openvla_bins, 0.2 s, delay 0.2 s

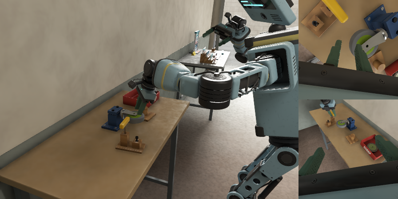R 354 -337 1319, -80 54 -28, -58 -56 59, 110. L -47 45 1055, -33 82 47, -31 -57 76, 30. Base. Camera 593, 3 -93 -38

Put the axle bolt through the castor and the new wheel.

128 128 128 128 128 128 255 128 137 108 129 77 79 60 128 128 128
